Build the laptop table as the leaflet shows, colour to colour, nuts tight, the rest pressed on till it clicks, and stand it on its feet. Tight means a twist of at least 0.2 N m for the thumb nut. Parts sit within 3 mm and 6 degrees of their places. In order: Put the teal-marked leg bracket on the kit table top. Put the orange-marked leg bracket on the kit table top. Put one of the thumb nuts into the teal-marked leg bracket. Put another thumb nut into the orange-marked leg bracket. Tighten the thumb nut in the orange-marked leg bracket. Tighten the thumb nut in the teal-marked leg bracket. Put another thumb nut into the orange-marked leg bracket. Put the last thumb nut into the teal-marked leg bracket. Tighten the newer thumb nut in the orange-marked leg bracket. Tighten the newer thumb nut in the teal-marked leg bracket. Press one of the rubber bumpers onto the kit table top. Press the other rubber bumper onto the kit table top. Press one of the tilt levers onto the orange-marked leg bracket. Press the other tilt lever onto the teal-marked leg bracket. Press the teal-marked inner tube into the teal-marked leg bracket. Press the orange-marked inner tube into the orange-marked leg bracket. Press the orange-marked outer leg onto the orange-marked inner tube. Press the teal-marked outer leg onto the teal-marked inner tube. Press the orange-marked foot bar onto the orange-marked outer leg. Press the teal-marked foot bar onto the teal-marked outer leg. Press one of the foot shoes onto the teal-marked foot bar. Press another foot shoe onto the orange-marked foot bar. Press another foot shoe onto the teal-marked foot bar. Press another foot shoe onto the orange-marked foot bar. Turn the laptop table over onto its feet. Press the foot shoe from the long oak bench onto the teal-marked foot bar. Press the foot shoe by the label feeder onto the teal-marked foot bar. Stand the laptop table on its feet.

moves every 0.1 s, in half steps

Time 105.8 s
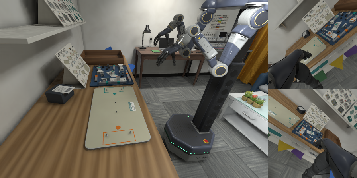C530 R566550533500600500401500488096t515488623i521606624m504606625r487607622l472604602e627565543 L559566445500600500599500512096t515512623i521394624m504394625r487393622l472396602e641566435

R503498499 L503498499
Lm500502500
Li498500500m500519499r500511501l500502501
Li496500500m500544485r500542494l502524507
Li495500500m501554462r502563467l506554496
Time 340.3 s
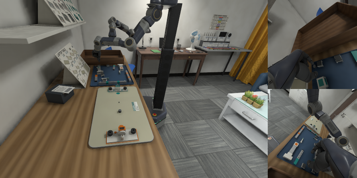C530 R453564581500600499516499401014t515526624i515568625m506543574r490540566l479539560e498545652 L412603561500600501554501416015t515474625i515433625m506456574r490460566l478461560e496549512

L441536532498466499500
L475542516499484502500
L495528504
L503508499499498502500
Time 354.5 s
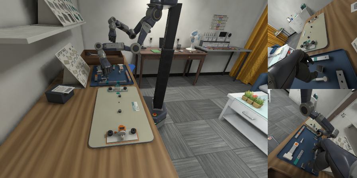C530 R453564581500600499516499401014t515526624i515568625m506543574r490540566l479539560e498545652 L446611484500600500440500580015t515474625i515432625m507457575r490460565l478461559e507558517

hold
hold
L502478501
L503456502
L503448502
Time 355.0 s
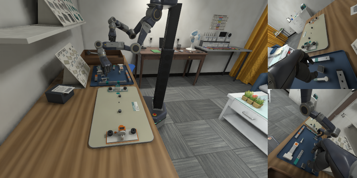C530 R453564581500600499516499401014t515526624i515568625m506543574r490540566l479539560e498545652 L446606484500600500440500580015t515474625i515432625m507457575r490460565l478461559e508558517

L502452501
L502470501
hold
hold
L502498501
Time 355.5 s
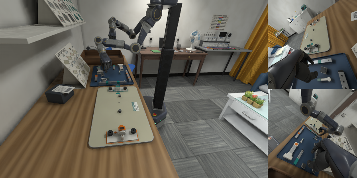C530 R453564581500600499516499401014t515526624i515568625m506543574r490540566l479539560e498545652 L446600484500600500440500580015t515474625i515432625m507457575r490460565l478461559e507558516

hold
L502508501
L499526502
L497538501
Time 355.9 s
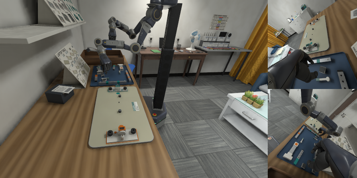C530 R453564581500600499516499401014t515526624i515568625m506543574r490540566l479539560e498545652 L446604484500600500440500580015t515474625i515432625m507457575r490460565l478461559e507558516

L496542500
L496540500
L497538501
L497534501
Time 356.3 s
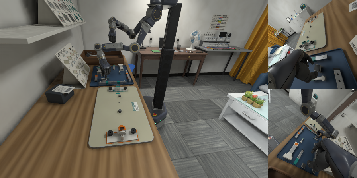C530 R453564581500600499516499401014t515526624i515568625m506543574r490540566l479539560e498545652 L444612484500600500440500580015t515474625i515432625m507457575r490460565l478461559e506557517

L500528500
L502524501
L502528501
L503532504t500494500i500503501
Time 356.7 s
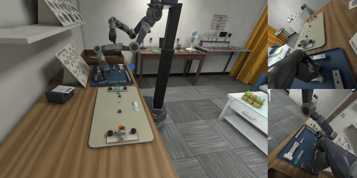C530 R454563582500600498516498401014t515526624i515568625m506543574r490540566l479539560e498545652 L444616483500600498440501580014t515474625i515433624m507457575r490460565l478461559e504556517

L503530504503502499500t500497500i500502501
L503514504t500499500
L503486504i500504500
L509460491504502500500
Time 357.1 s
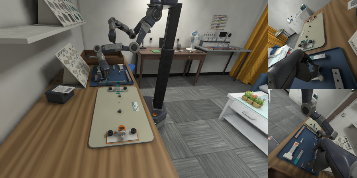C530 R453564581500600499516499401014t515526624i515568625m506543574r490540566l479539560e498545652 L444614483501600499441501580012t515473625i515436625m507457575r490460565l478461559e504557518

L518444471502506501500i501505500e525508480
L534452448501510503500i500504500e533508473
L549470420502514501500i500504500
L554484402500518500500i500505500
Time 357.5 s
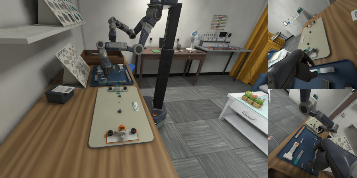C530 R454563581500600498516499401014t515526624i515568625m506543574r490540566l479539560e498545652 L452605469500600500448500585009t515472625i516440625m507457575r490460565l478461559e512559513

L553490397500520500500
L552492398498520499500i501505500
L552494398497518501500i501505500
L554496398499518502500i501505500
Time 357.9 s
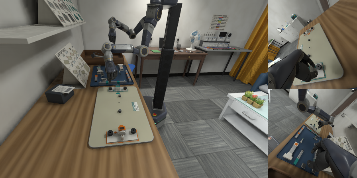C530 R453564581500600499516499401014t515526624i515568625m506543574r490540566l479539560e498545652 L463604445500600500461500592006t515472625i517446626m507457575r490460565l478461559e521561509

L556498399500518500500t500495499i500502499
L554502398498518499500t501488497i501507497m500500498r500499499l501500499
L552508398497518501500t500494500i500501500m500499500r500499501l501500500e521490466
L552512398499520502500t500497501
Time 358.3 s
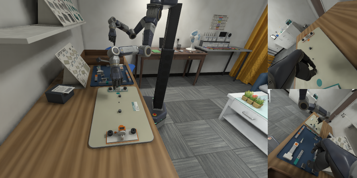C530 R453564581500600498516499401014t515526624i515568625m506543574r490540566l479539560e498545652 L474605425500600500473500596000t516464623i517451624m507457574r490460565l479461559e526560503

L554518399499520502500t500499501m500500501r500500501
L544528421497516501500t500495500
L524540456t500494500
L509536484499502502500
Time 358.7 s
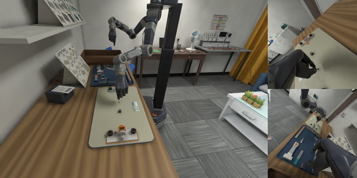C530 R453564581500600499516499401014t515526624i515568625m506543574r490540566l479539560e498545652 L483613407500600500484500599000t515461625i517448626m507456575r490460566l479461559e528557496

L501516498i500502500
Lt500493497i501508497m500500499r500500499l500500499
Lt501488495i502514495m500500497r500500497l500500498
Lt500492498i501505498l500500497
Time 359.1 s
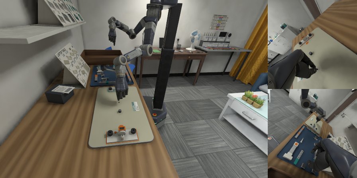C530 R453564581500600499516499401014t515526624i515568625m506543574r490540566l479539560e498545653 L483614407500600500485500599000t515461625i517452625m507456573r490460564l479461558e528557496

Lt501490497i501505498m500500497r500500497
Lt501491498i501504499m500500497r500499498l500499498
Lt501495499i500500501m500500499r500499500l500499500
Lm500500501r500500502l500500502
Lt502482494i503515494m500500501r500500501l500500501
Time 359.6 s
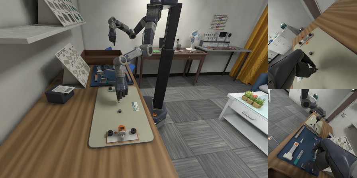C530 R453564581500600499516499401014t515526624i515568625m506543574r490540566l479539560e498545652 L483614407500600500485500599000t515460625i517448626m507456570r490459563l479460557e528557496

Lm500500497r500500498l500500498
L502484517500488500500t501489496i502511496m500500498r500500498l501500498
L502466538500470500500t501502498i500498499m500500501r500500501l501500501
L501454551500462500500t501514500i499486501m500500505r500501503l500500503
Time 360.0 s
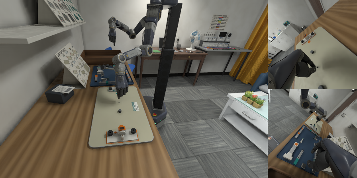C530 R453564581500600499516499401014t515526624i515568625m506543574r490540566l479539560e498545652 L483611411500600500474500597000t514459624i517448625m507456569r490459562l479460556e528558498

L499448555500460500500t501515500i499485500m500500505r500501503
L500462553501458498500i499487500r500500502l500500502
L502482549501458498500
L503508536501470498500
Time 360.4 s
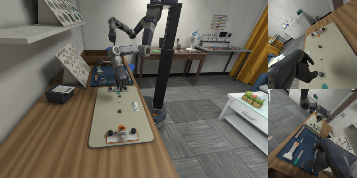C530 R453564581500600499516499401014t515526624i515568625m506543574r490540566l479539560e498545652 L482603423500600499445500584014t515474624i516433625m507456574r490460565l479460559e524559501

L501534519501486498500
L502532508
L503512504
hold
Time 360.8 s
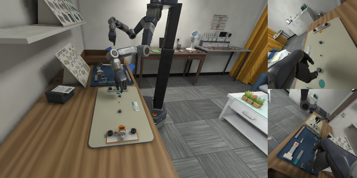C530 R453564581500600499516499401014t515526624i515568625m506543574r490540566l479539560e498545652 L482609425501600500440501580015t515474624i516432625m507456574r490460566l479460559e523559502

hold
L502498501
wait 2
R503500504
hold
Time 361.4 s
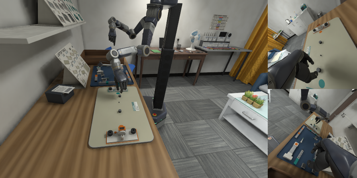C530 R453564581500600499516499401014t515526624i515568625m506543574r490540566l479539560e498545653 L482609425501600500440500580015t515474624i516432625m507456574r490460566l479460559e523559502

hold
L502512501499498502500
L502524501
L501526503
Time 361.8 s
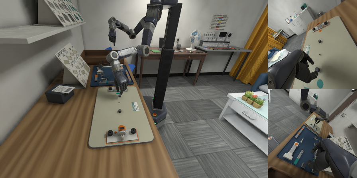C530 R453564581500600499516499401014t515526624i515568625m506543574r490540566l479539560e498545653 L482613425500600500440500580015t515474624i516432625m507456574r490460566l479460559e523559502

L503524504
L503524502
L503524502
L502514501
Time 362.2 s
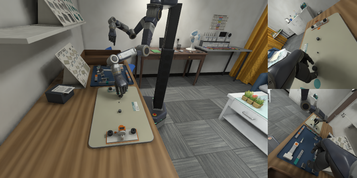C530 R453564581500600499516499401014t515526624i515568625m506543574r490540566l479539560e498545653 L482618425500600500440500580015t515474624i516432625m507456574r490460566l479460559e523559502

hold
hold
Lt500496500i500503500
Lt500495500i500504500
Lt500495500i500504500
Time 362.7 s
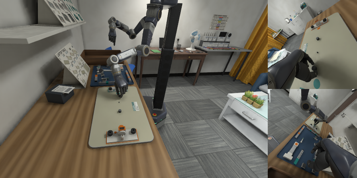C530 R453564581500600499516499401014t515526624i515568625m506543574r490540566l479539560e498545653 L482619425500600500440500580010t516470624i516435625m507456574r490460566l479460559e522559502

Lt500496500i500504500
Lt500496500i500504500
Lt499496500i500505500
L502492501t499500500i500501500
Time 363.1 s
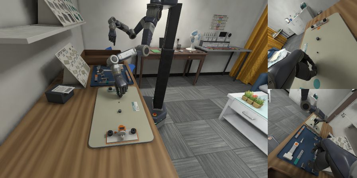C530 R453564581500600499516499401014t515526624i515568625m506543574r490540566l479539560e498545653 L482618425500600500440500580005t515468625i515438626m507456574r490460566l479460559e522559502

L502468501t500495498i501506498m500500499r500500499e506500494
L503442499t502489496i502511496m500500497r500500497l500500497
L503444481t502486495i502513495
L503462458502498501500m500500497r500500497
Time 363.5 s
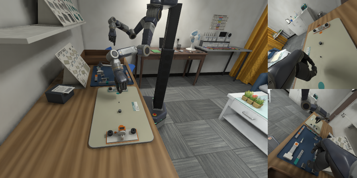C530 R453564582500600498516499401014t515526624i515568625m506543574r490540566l479539560e498545653 L482608422500600500439500580004t515467624i516440625m507456572r490460563l479460557e523558500

L503488433502496501500m500500497r500500497l501499498
L504508422500496500500t501487496m500500497l501499498
L505528446m500500497r500500497l501499498
L502538476m500500497l500500498
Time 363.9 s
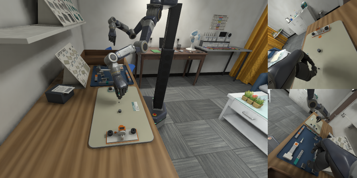C530 R453564581500600499516499401014t515526624i515568625m506543574r490540566l479539560e498545653 L483611408500600501438499578004t515467624i516440625m507456568r491460560l479459554e517549490

L502526497m500500497r500499497l500500498
hold
Lm500500497l500499498
Lr499499499
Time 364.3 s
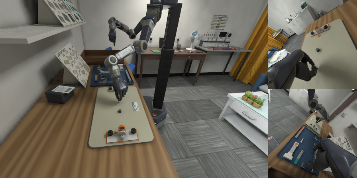C530 R453564582500600498516499401014t515526624i515568625m506543574r490540566l479539560e498545653 L483614408500600500438500578004t515467624i516440625m507456564r491459557l479459552e516548489

hold
Lt502487496m500499499r499499499
L502498501
hold
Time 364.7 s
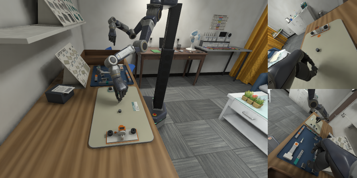C530 R453564581500600499516499401014t515526624i515568625m506543574r490540566l479539560e498545653 L483615408500600500438500578004t515467624i516440625m507455563r490458556l478458551e516548489

hold
L502500501499498502500
L500504500
L500504500499500502500
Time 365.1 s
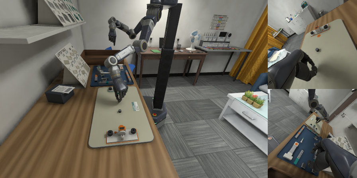C530 R453564581500600499516499401014t515526624i515568625m506543574r490540566l479539560e498545653 L483615407499600500437500578004t516467624i516440625m507455563r490458556l478458551e516548489

L502504501
L503508502
L502510501
hold
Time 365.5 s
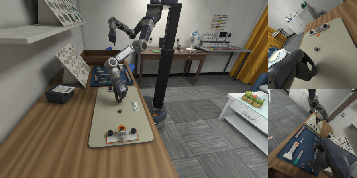C530 R453564581500600499516499401014t515526624i515568625m506543574r490540566l479539560e498545653 L482618407499600500437499578004t516467624i516440625m507455563r490458556l478458551e515547488

hold
L503498504
hold
hold
hold
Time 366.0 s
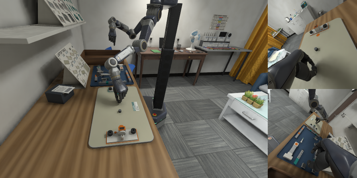C530 R453564581500600499516499401014t515526624i515568625m506543574r490540566l479539560e498545653 L482618407499600500437499578004t516467624i516440625m507455563r490458556l478458551e515547489

L502502501
L502506501
L502506501
L503508504
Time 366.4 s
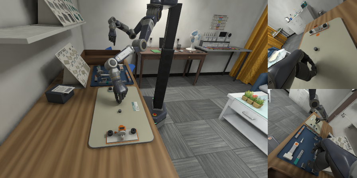C530 R453564582500600498516499401014t515526624i515568625m506543574r490540566l479539560e498545653 L482619407499600500437500578004t515467624i516440625m507455563r490458556l478458551e514546488

hold
hold
L503502502
L503496502
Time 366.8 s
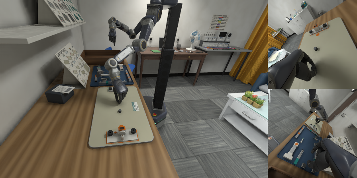C530 R453564582500600498516499401014t515526624i515568625m506543574r490540566l479539560e498545653 L482619407499600499437500578004t515467624i516440625m507455563r490458556l478458551e514546488

L503492502
L503492502
L502492501
hold
hold
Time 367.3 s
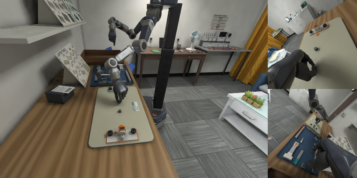C530 R453564581500600499516499401014t515526624i515568625m506543574r490540566l479539560e498545653 L482618407499600500437499578004t516467624i516440625m507455563r490458556l478458551e515547488

L502494501
L502498501t501489497i501509497r500499500
Lt500496499i500503499
Lt500501500i500499500r500501500
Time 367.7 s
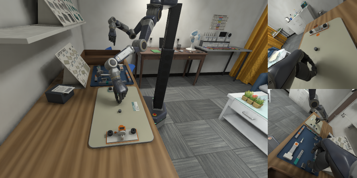C530 R453564582500600499516499401014t515526624i515568625m506543574r490540566l479539560e498545653 L482618407499600500437500578005t515468624i516440625m507455563r490457556l478458551e515547488

Lt500502500i500498500r500501500
Lt501503500i500497500
Lt501504500i500496500
Lm500500501
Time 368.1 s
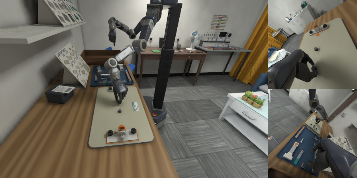C530 R453564581500600499516499401014t515526624i515568625m506543574r490540566l479539560e498545653 L482618407499600500437500578010t516471624i516437625m507455563r490458556l478458551e515547488

Lt500503500i500497500m500499504r500501502l501502503
R502498508500504500500t500504500i500496500 L503494504t499502500i499497500m500502507r500501506l501502505
R503500536503520504500t500505500 L503472504m499502508r500501505l501502505
R503504565506538510500i500495500 L502452508500502500500t499496500i499502500m499501507r500500507l500501506
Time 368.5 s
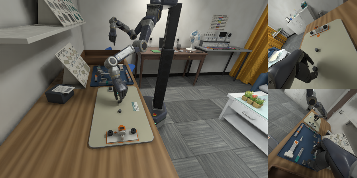C530 R453564585499600500509500400010t515529624i515566625m506543574r490540566l479539560e501547655 L482616407499600500437499578014t515474624i515433625m507457570r490460561l479461556e515548489

R504512580508544511500 L495452529501514498500t500495500
R505522583508546511500t501507498i501493498m500500498r500500498l500501498 L490464556502528497500r500500503
R503536582509546509500t500502500i500498500m500500501r500501500l500501500 L481474576502538497500i500503500
R502546583509546509500t501505499i501494499m500500499r500500499l500500499 L476476589502546497500t500498500e545546559
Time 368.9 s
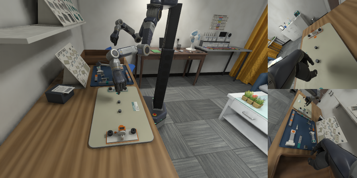C530 R453569603492599507474505404002t516534623i516560624m506543573r490540565l479539559e516557660 L480608418501600500453500588008t515469624i515435625m506457574r490460566l479461560e522557498

R501552585508546511500t500499500i500501500m500500501r500500501l500500501 L472476601503550495500t500499500
R502556583510546510500t500497501i500503501 L469476609503554495500t500497499i500503499
R501562585510544510500t499496501i499504501l500500501 L469478613501556494500t500492498i501508498m500500498r500500498l500499498
R500564587509544512500 L468478615501554494500t500499500i500501500m500500501r500501500l500500499
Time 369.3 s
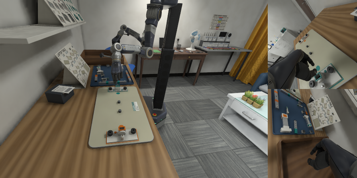C530 R452582622488598517441507419005t515532624i516562625m506543574r490540566l479539559e536565656 L473602441505600500492500600002t515465623i516440624m506456573r490460565l479461559e532565513

R501564585508546511500 L468480615501554494500t500496499i500503499m500500499r500500499l500500499
R502560579509542509500 L469482613501554494500t499505501i499496501m500500501r500500501l500500501
R502536547506526506500 L469486613499552493500t500505501m500500501
R501512514 L469486613498552495500
